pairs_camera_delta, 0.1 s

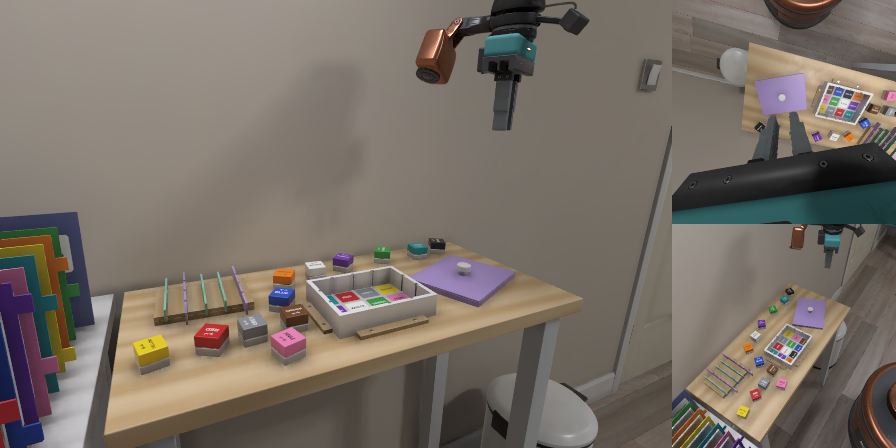R 267 -162 610, -1 96 27, -62 21 -76, 17. Camera 294, 1 -96 -27

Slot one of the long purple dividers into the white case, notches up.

position x=-60 y=+19 z=-9 rotation rx=-0.2 ry=-21.3 rz=-5.6
